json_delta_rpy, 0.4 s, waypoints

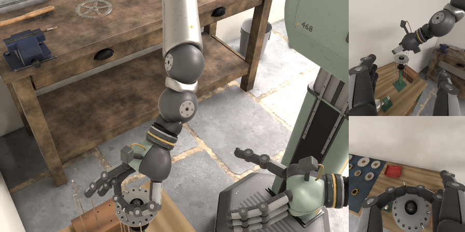R 745 67 1129, 71 26 -66, 33 -94 -1, 0, tips 0 -10 129, 23 78 145, 0 5 131, -23 78 145. L 554 175 1193, 68 -70 -20, -71 -70 3, 126, tips 0 76 145, 23 -74 147, 0 -74 147, -23 -74 147. Base. Camera 867 410 1761, -40 -57 -72, -83 56 1

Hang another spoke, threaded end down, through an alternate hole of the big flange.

{"right": {"position": {"x": -0.1, "y": 0.1, "z": -8.5}, "rotation": {"roll": 0.0, "pitch": -0.1, "yaw": 0.0}, "thumb": {"thumb_x": 0.0, "thumb_y": 6.1, "thumb_z": -3.9}, "index": {"index_x": 0.0, "index_y": -0.1, "index_z": 0.1}, "middle": {"middle_x": 0.0, "middle_y": -10.5, "middle_z": -6.7}, "ring": {"ring_x": 0.0, "ring_y": 0.1, "ring_z": 0.5}}, "left": {"position": {"x": -0.2, "y": 0.2, "z": 0.0}}}
